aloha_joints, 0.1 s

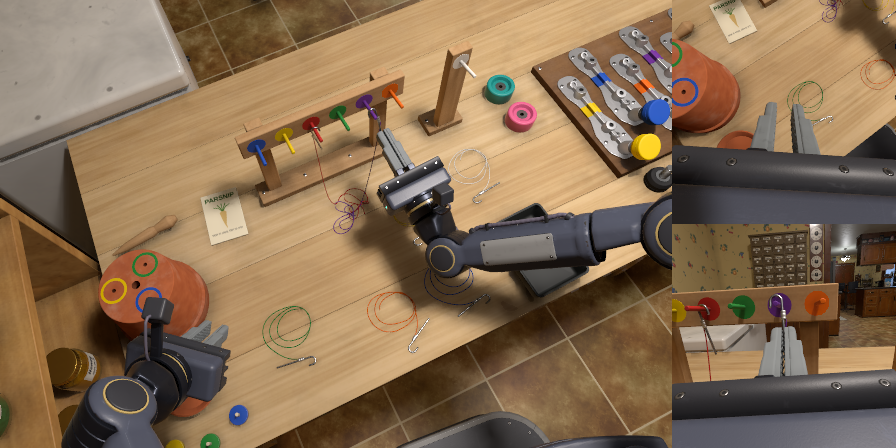R joints -2 65 27 88 -1 -69 134, 707 14 171, 97 14 20, 13 -99 3, 2. L joints 34 6 10 94 14 55 111, 479 363 205, 48 -32 -82, -56 -83 0, 15. Torso joints 420. Camera 276 212 879, 40 -9 -91, -33 -94 -6
[0.600, 0.103, 0.182, 1.637, 0.245, 0.965, 1.932, 0.13, -0.039, 1.138, 0.471, 1.529, -0.019, -1.205, 2.343, 0.01, 0.420]

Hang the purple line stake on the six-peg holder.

[0.600, 0.103, 0.182, 1.637, 0.245, 0.965, 1.932, 0.13, -0.039, 1.159, 0.467, 1.484, -0.030, -1.178, 2.348, 0.00, 0.420]
